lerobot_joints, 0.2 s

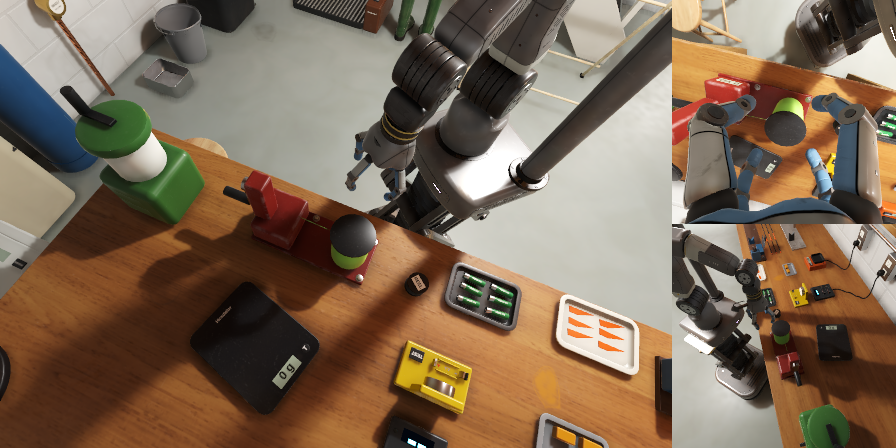R joints -20 2 116 -7 58 -78, 325 88 225, 12 -7 -99, -20 98 -9, 81, tips 0 -48 123, 47 0 123, 0 47 123, -47 0 123. Torso joints 302. Camera 538 362 721, -20 -38 -90, -93 37 5
{"j1.pos": -20.3, "j2.pos": 1.5, "j3.pos": 115.7, "j4.pos": -7.2, "j5.pos": 58.2, "j6.pos": -77.9, "grip.pos": 64, "thumb_x.pos": 0.0, "thumb_y.pos": -47.5, "thumb_z.pos": 123.4, "index_x.pos": 46.8, "index_y.pos": 0.0, "index_z.pos": 122.8, "middle_x.pos": 0.0, "middle_y.pos": 46.8, "middle_z.pos": 122.8, "ring_x.pos": -46.8, "ring_y.pos": 0.0, "ring_z.pos": 122.8, "t1.pos": 301.6}

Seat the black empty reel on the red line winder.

{"j1.pos": -29.7, "j2.pos": 3.7, "j3.pos": 119.2, "j4.pos": -9.6, "j5.pos": 52.1, "j6.pos": -68.9, "grip.pos": 65, "thumb_x.pos": 0.0, "thumb_y.pos": -47.9, "thumb_z.pos": 123.4, "index_x.pos": 48.0, "index_y.pos": 0.0, "index_z.pos": 122.7, "middle_x.pos": 0.0, "middle_y.pos": 48.0, "middle_z.pos": 122.7, "ring_x.pos": -48.0, "ring_y.pos": 0.0, "ring_z.pos": 122.7, "t1.pos": 301.6}
